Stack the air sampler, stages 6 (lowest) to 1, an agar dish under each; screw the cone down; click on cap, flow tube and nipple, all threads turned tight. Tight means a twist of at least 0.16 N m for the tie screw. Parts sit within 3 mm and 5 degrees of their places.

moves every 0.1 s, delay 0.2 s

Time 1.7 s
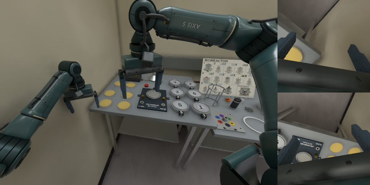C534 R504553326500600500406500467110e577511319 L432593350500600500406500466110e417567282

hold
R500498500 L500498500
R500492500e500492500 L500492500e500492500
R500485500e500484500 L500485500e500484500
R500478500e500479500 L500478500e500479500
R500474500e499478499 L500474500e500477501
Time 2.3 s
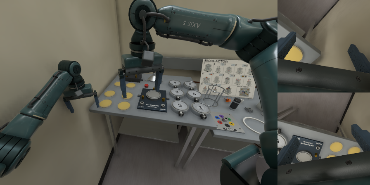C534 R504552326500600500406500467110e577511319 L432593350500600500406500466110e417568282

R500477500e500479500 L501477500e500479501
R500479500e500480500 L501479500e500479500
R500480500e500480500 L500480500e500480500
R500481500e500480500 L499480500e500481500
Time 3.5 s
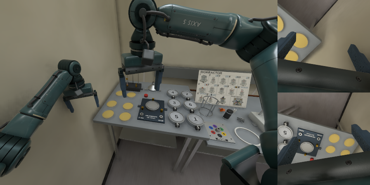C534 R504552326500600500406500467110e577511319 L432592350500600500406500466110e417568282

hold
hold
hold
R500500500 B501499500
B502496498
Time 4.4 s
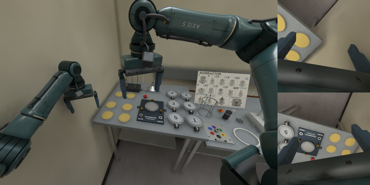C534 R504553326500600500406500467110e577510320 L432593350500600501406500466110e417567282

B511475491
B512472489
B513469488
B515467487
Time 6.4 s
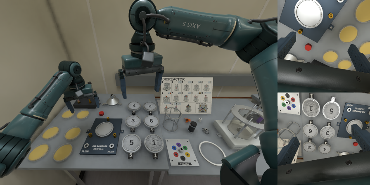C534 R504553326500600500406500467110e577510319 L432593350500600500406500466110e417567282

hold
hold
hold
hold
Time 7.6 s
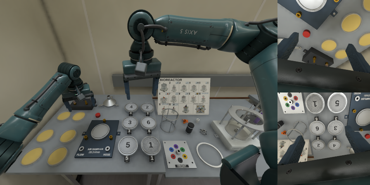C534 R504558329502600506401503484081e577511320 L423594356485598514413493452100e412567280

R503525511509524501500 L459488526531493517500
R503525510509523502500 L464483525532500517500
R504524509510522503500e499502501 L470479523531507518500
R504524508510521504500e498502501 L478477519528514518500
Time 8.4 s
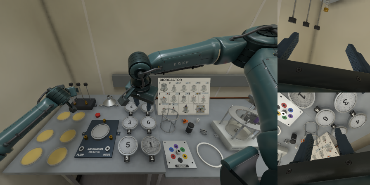C534 R507580338509595529414493550045e575514322 L394581375452537579414499449100e395576262

R505523506510515505500 L506480498507524527500
R505522507510514505500 L507482495506522529500
R507521509511513504500 L507483493505520530500
R508518514512512503500 L506486491503519531500
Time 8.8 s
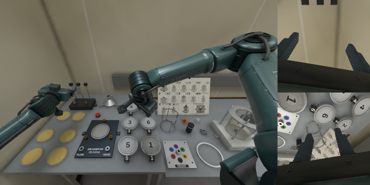C534 R509590340511591540430479568045e574518324 L395571376476510597407470480100e385574252

R508514519513513503500 L505489490502517532500
R505512520511516506500 L504493488502516533500
R501512518509518511500e495508503 L503496487502515534500
R497512513506520515500e499511503 L501499486502514533500
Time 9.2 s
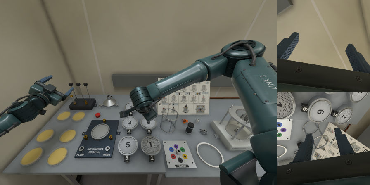C534 R512598346516584552445463575045e572522326 L398565372502500600428430502100e378567244

R495513508504521517500 L499502486501514533500
R495515505502523519500 L497506485500514534500
R495516502500523520500 L496510484500513534500
R496516500500523519500 L493516482499513534500e495489489
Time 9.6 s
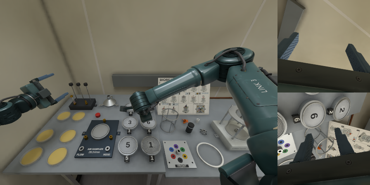C534 R512603352516581556478448582045e571528327 L399564366522505597473404511100e373558239

R497515499500523519500 L491521481497513534500e496490490
R498515499499523519500 L487527479495512534500e496487491
R499515499498524518500 L484532478493512533500e496484490
R500515499498524517500 L481540475490512532500
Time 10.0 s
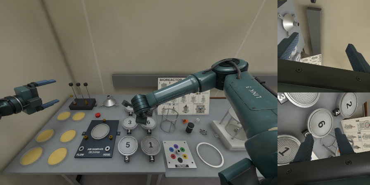C534 R510610352511585552522447582045e573536328 L396571359534522591526405514100e371552234

R501514499498524517500e508513499 L477546472487510531500
R502514499498525516500 L475550469484508528500
R504514500498525516500 L474551468482505525500
R505514500498525515500 L473552467482502522500
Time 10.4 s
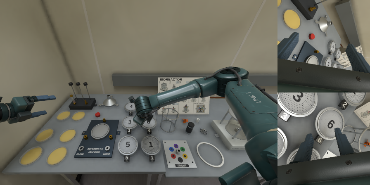C534 R510616352506588546562461568045e577542327 L387588348530551580570431518100e370545230

R506513500498526515500 L473550466482499520500
R507513500498526514500 L473549464482497519500
R509513501498526513500 L473545464483495518500
R509511501498523511500e508507496 L476538468485494515500e499507500
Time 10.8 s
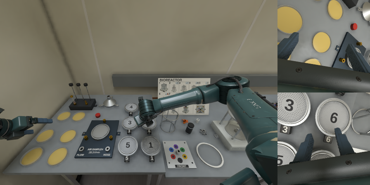C534 R512623352502591542590480539045e581549325 L376610334511578562589465529100e369541229

R507509501499519509500 L480529473489494513500e499510499
R505505501499513506500 L485519480493496510500e499506499
R503503500500508504500 L491511488496498506500e500501501
R502502500 L496505494498499503500e500501502
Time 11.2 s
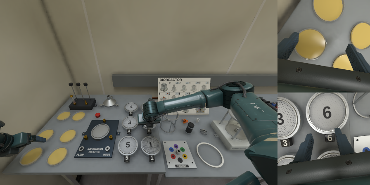C534 R515627352501592539600496506045e585552323 L365626320487589543591493541100e370543230

L499502499499499501500e500501501
L500500500e500500501
Le500500501
hold
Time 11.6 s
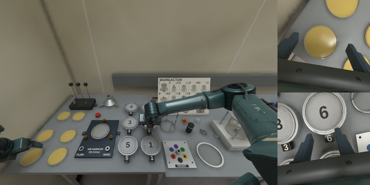C534 R516628352500592539600500499045e586553323 L363629317481590539590500544100e370543230

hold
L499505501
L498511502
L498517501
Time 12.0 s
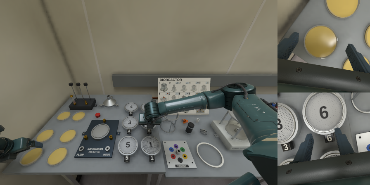C534 R516628352500592539600500499045e586553323 L363629317481590539590500544100e370543230

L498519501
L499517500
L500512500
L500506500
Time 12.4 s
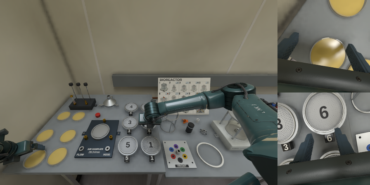C534 R516628352500592539600500499045e586553323 L362637317481590539590500544100e370546232

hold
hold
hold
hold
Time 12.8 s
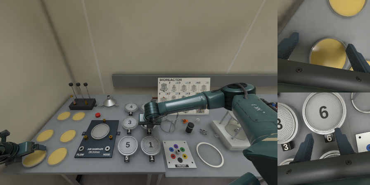C534 R516628352500592539600500499045e586553323 L362638318482590540590499544100e370547233

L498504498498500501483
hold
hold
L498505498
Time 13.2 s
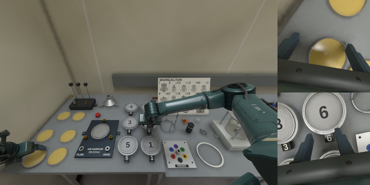C534 R516628352500592539600500499045e586553323 L362638318482590540590499543093e370547233

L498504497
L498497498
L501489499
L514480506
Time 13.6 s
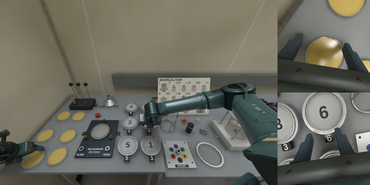C534 R516628352500592539600500499045e586553323 L362637318482590540590499543083e370547233

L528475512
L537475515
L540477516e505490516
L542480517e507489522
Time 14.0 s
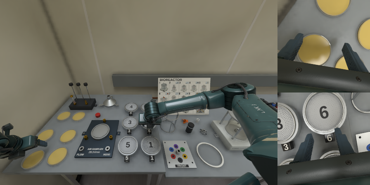C534 R516628352500592539600500499045e586553323 L370629321481590539590500544083e370544234

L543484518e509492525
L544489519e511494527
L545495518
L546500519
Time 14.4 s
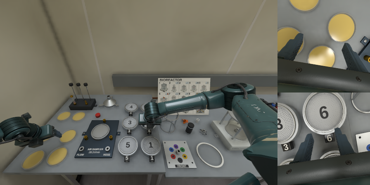C534 R516628352500592539600500499045e586553323 L389621328481590539590500544083e373540242

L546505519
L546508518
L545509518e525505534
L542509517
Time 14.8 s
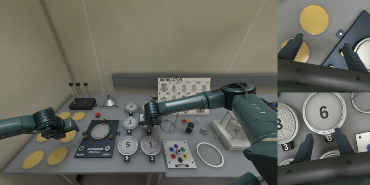C534 R516628352500592539600500499045e586553323 L409621337481590539590500544083e380541256

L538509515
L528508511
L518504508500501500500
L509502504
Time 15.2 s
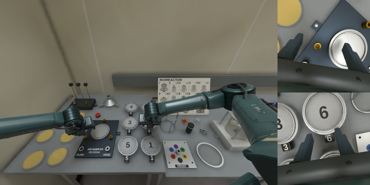C534 R516628352500592539600500499045e586553323 L426626344481590539590500544083e391545269

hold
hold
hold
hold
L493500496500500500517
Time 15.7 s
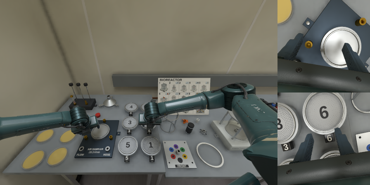C534 R516628352500592539600500499045e586553323 L430627345481590539590500543083e395546273

L484501492
L473501487
L464501482e477495476
L459502479e475493472
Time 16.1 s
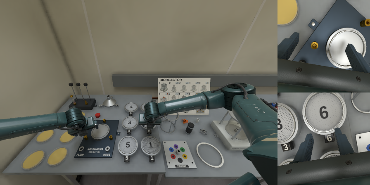C534 R516628352500592539600500499045e586553323 L425627343481590539590500543100e392546270

L457502478e476495469
L456502477e476497466
L456501478e479497466
L456503478e481499466
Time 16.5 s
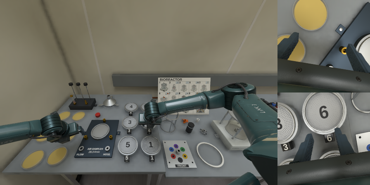C534 R516628352500592539600500499045e586553323 L407627334481590539590500543100e382543258

L457502478e483499466
L456502477e485499466
L456501478e488499467
L458501480e491499471
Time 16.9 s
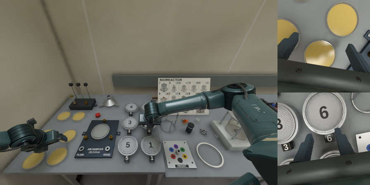C534 R516628352500592539600500499045e586553323 L388628324481590539590500543100e374543243

L463502482e493502473
L472501486e496506478
L482501491
L491500496501499500500
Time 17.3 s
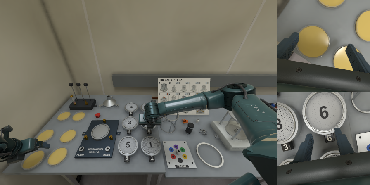C534 R516628352500592539600500499045e586553323 L371629315481590539590500543100e370543230

hold
L500500500500500500500
hold
hold
L500505500
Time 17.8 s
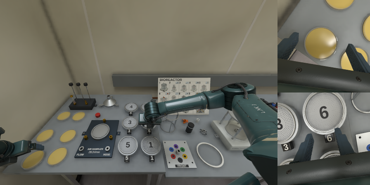C534 R516628352500592539600500499045e586553323 L367629314481590539590500543100e369544226

L500511500
L499518500
L499521500
L500519499
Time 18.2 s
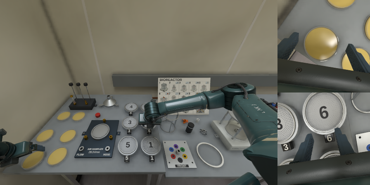C534 R516628352500592539600500499045e586553323 L367632314481590539590500543100e369545227

L501512500
L500506500
hold
L500500500
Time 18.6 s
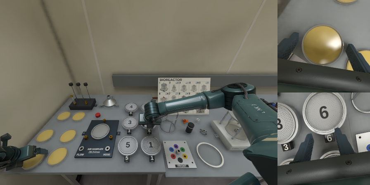C534 R516628352500592539600500499045e586553323 L367639314481590539590500543100e370548230

hold
L500499500500500500483
hold
L500500500
hold
L500499500
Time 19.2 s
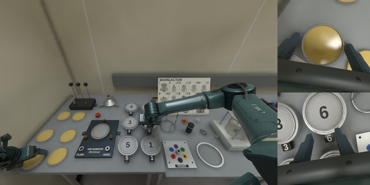C534 R516628352500592539600500499045e586553323 L367639314481590539590500543091e370548230

L501491501
L504482503500500500497
L517476509
L531474515e502490512
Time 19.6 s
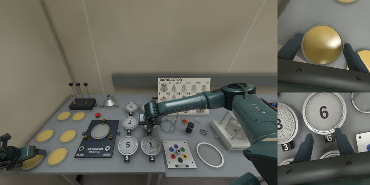C534 R516628352500592539600500499045e586553323 L367638314481590539590500543085e370548229

L540473520e504488521
L543475522
L545481523
L546486524
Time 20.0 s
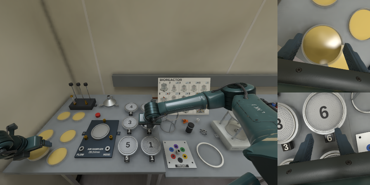C534 R516628352500592539600500499045e586553323 L379627319481590539590500543085e370544233

L548493524e516498538
L548500524e521500542
L548506524
L548509524
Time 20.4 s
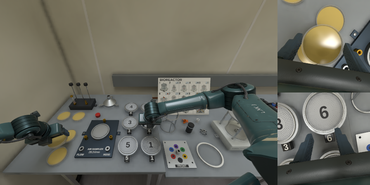C534 R516628352500592539600500499045e586553323 L399620330481590539590500543085e376542248

L546510523500500500500
L541510521
L531509515e525506526
L521506510e516502515
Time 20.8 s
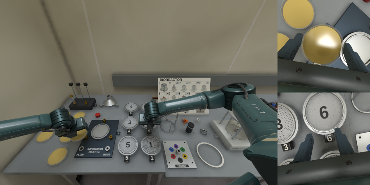C534 R516628352500592539600500499045e586553323 L420623340481590539590500544085e387545265

L510502505
hold
hold
L500500500
